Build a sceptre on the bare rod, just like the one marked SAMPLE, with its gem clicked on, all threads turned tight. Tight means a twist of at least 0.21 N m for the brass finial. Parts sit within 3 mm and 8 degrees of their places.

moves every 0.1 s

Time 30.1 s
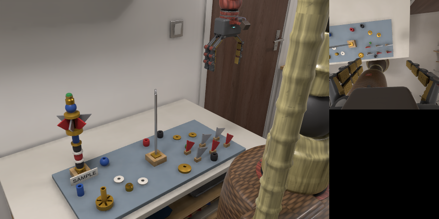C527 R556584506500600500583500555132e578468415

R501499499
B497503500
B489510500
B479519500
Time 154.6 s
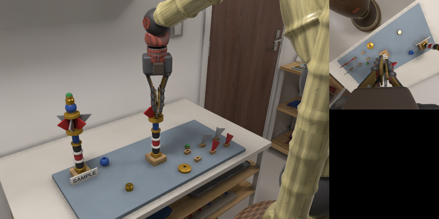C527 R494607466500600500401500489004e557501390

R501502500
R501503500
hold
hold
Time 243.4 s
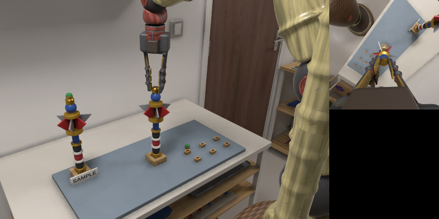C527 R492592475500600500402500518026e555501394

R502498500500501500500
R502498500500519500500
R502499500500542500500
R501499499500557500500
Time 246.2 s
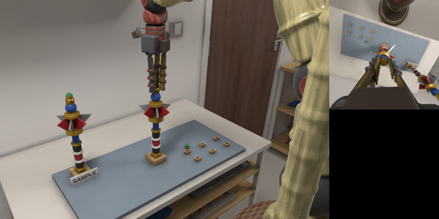C527 R493592475500600500443500418026e555501394

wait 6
R502498500500500500510
hold
hold
hold
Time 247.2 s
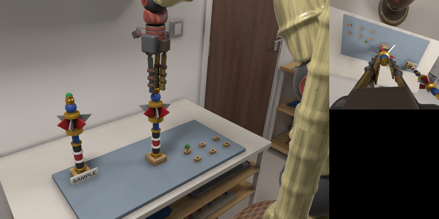C527 R493592475500600500443500418032e555501394

hold
hold
R502499499500491500500
R502499499500469500500
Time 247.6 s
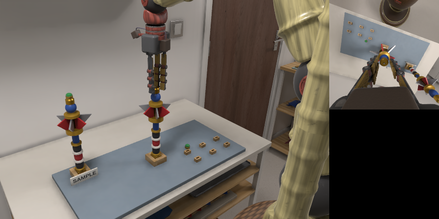C527 R493592475500600500451500413036e555501394

R502498499500449500500
R502498500500441500500
R502498500500440501500
R502499500500440501500
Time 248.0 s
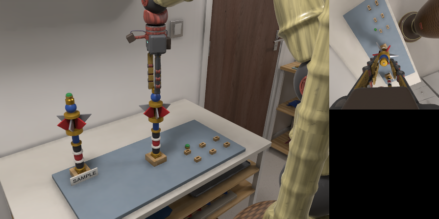C527 R493592475500600500531500405036e555501394

R502498500500440500500
R502498500500440500500
R501498500500439500500
R501499500500439500500
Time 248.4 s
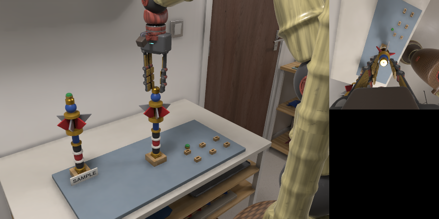C527 R493592475500600500592500461036e555501394

R501499500500440500500
R502499500500440500500
R502499500500440500500
R502498500500440500500
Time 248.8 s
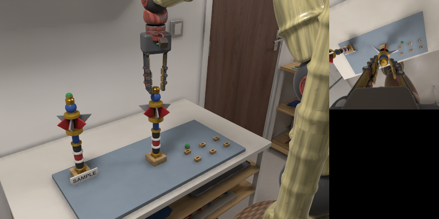C527 R493592475500600500590500544036e555501394

R501498499500440500500
R501498499500440500500
R501499500500440500500
R501499500500439500500
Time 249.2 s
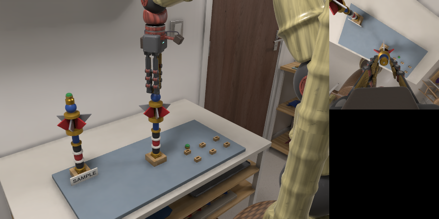C527 R493592475500600500526500597036e555501394

R501499500500439500500
R501498499500440500500
R502498499500440500500
R502498499500440500500
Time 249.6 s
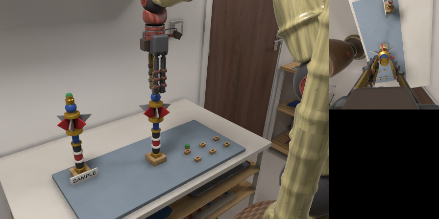C527 R493592475501600500444500583036e555501394

R502499499500440500500
R501498500500440500500
R501498500500448501500
R501498500500470501500
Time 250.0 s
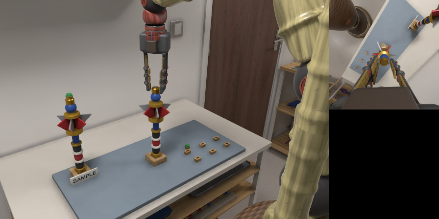C527 R493592475500600500402500520036e555501394

R502499499
hold
hold
R502498500500500500464
hold
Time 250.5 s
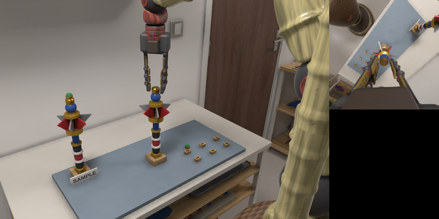C527 R493592475500600500401500517036e555501394

hold
hold
hold
hold
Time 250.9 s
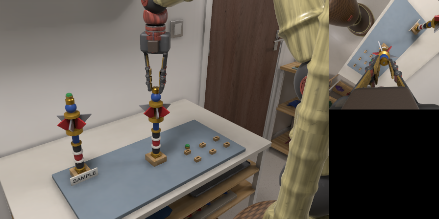C527 R493592475500600500401500517026e555501394

hold
hold
R502499499500509500500
R501499499500531500500
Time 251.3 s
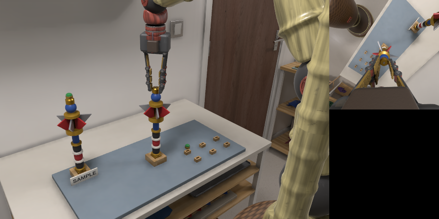C527 R493592475500600500403500526026e555501394

R501499500500550500500
R501499500500559500500
R502499500500560500500
R502499500500561500500
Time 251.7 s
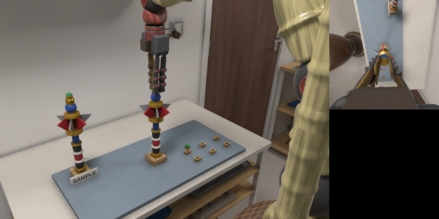C527 R493592475500600500454500589026e555501394

R502499500500561500500
R502499500500560500500
R502499500500560500500
R502499500501560500500
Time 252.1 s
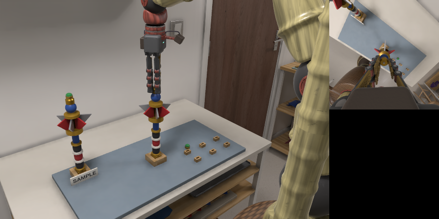C527 R493592475500600500537500593026e555502394

R502499500501560500500
R502499500500560500500
R502499500500561500500
R502499499500561500500
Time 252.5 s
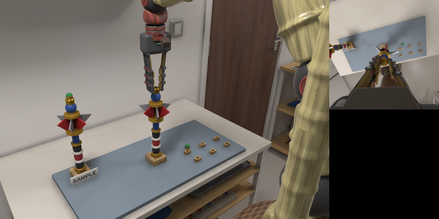C527 R493592475500600499594500533026e555502394

R502499499500561500500
R502499499500560500500
R502499500500560500500
R502499500500560500500
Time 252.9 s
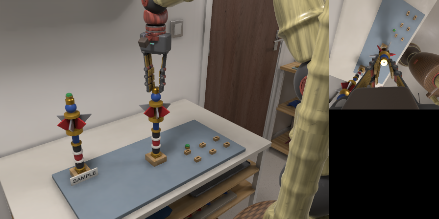C527 R493592475500600499587500451026e555502394

R502499499500561500500
R502499499500561500500
R502499499500560500500
R501499499500560500500
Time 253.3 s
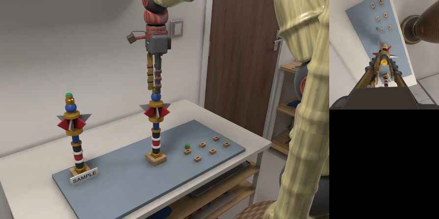C527 R493592475499600499520500402026e556501394

R501499499500560500500
R501499500500560500500
R502499500500552500500
R502498500500530500500
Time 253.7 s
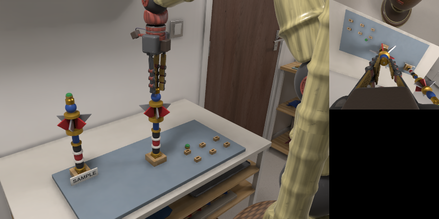C527 R493592475499600500446499416026e556501394

hold
hold
R502498499500500499510
hold
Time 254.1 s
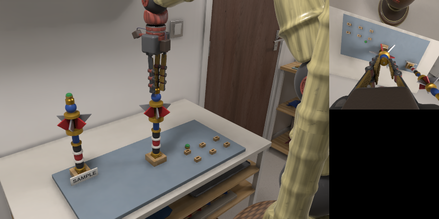C527 R493592475500600500444500417026e556501394

hold
hold
hold
R501499500
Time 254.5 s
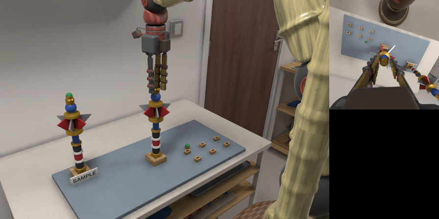C527 R493592475500600500444500417036e555501394

R501499500500498501500
R501499500500481501500
R502498499500458500500
R502498499501444500500
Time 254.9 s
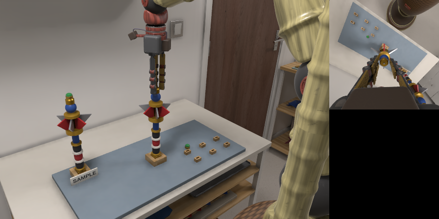C527 R493592475500600500478500402036e555501394

R502498500500440500500
R502499500500440500500
R502499500500440500500
R502499500500440500500
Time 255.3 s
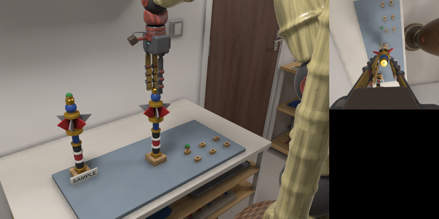C527 R493592475500600500559500419036e555501394

R502498500500439500500
R501498500500439500500
R501498500500440500500
R501498500500440500500
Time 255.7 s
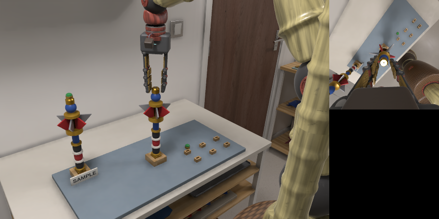C527 R493592475500600500600500492036e555502394

R502498500500440500500
R502499500500440500500
R502499500500440500500
R501499499500440500500
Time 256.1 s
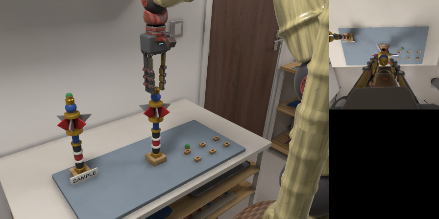C527 R493592475500600500571500570036e555502394

R501498499500440500500
R501498499500439500500
R501498500500439500500
R501499500500440500500
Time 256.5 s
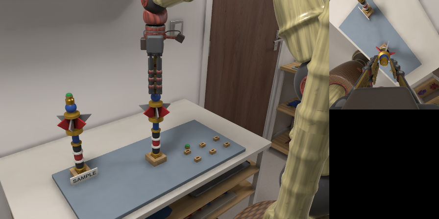C527 R493592475500600500493500600036e555502394

R501499500500440500500
R502498499500440500500
R502498499500440500500
R502498499501440500500
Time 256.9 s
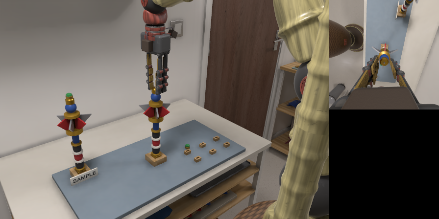C527 R493592475500600500421500561036e555502394

R501499499500441500500
R501498499500459500500
R501498500500482500500
R502498500500496501500
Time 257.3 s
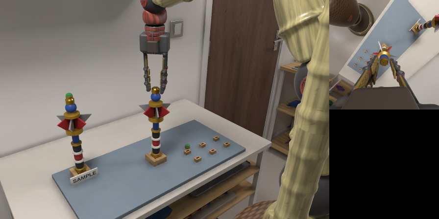C527 R493592475500600500402500517036e555502394

hold
hold
R501499500500501500464
R501499500
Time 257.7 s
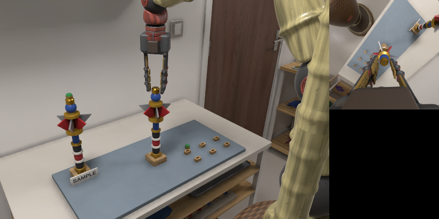C527 R493592475500600500402500518036e555502394

R501499500500500500500
R502498499
hold
hold
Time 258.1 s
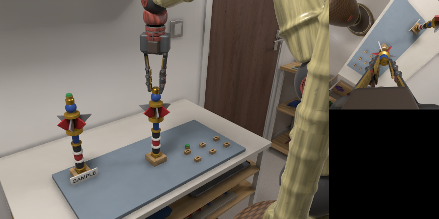C527 R493592475500600500402500518026e555501394

hold
hold
R502498500500502500500
R502498500500519500500
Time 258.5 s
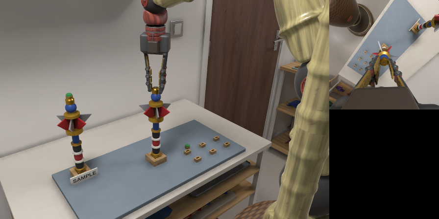C527 R493592475500600500402500520026e555501394

R502498500500542500500
R501498500500556500500
R501498500500560500500
R502498500500560500500
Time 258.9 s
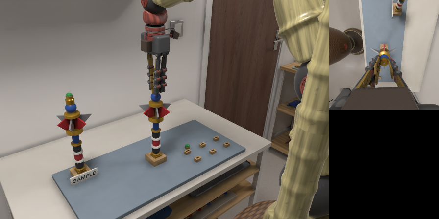C527 R493592475500600500445500583026e555502394

R502498500500560500500
R502498500500560500500
R502498500500561500500
R502498500500561500500
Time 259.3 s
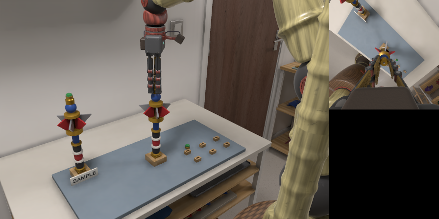C527 R493592475500600500527500596026e555502394

R502498500500560500500
R502498500501560500500
R502498499501560500500
R502498499500561500500
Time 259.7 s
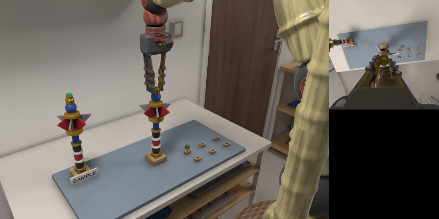C527 R493592475500600500590500543026e555502394

R502498500500561500500
R502498500500560500500
R502498499500560500500
R502498499500560500500
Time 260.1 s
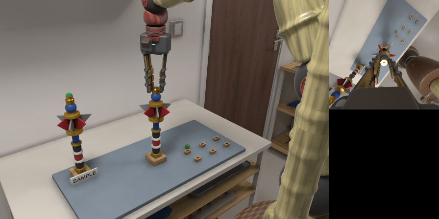C527 R493592475500600500592500460026e555502394

R502498499500560500500
R502498499500561500500
R502498499500561500500
R501498499500560500500
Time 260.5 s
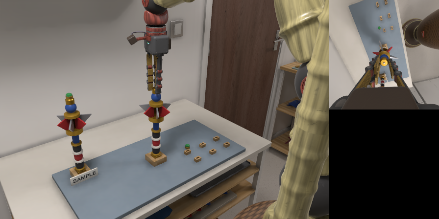C527 R493592475499600500530500405026e556501394

R501498500500560500500
R501498500500560500500
R502498500500559500500
R502498499500541500500
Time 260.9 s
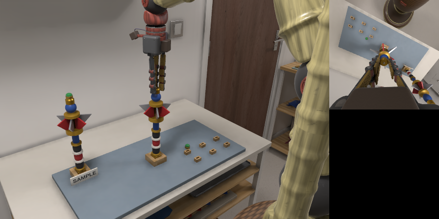C527 R493592475499600500450499413026e556502394

R502498499500519500500
hold
hold
R501498500500500500510
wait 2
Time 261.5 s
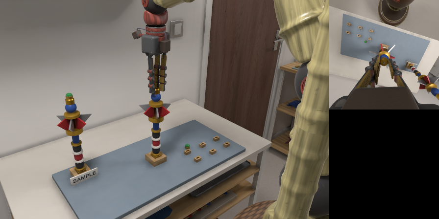C527 R493592475499600500443499418026e556502394

hold
hold
hold
R502499500500498500500
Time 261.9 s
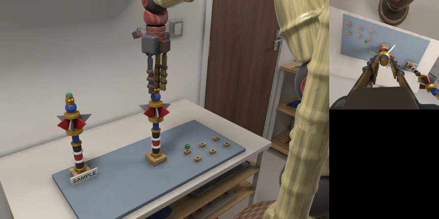C527 R493592475499600500443500418036e556502394

R502499500500480500500
R502498499500458500500
R502498499500444500500
R502498500500440500500
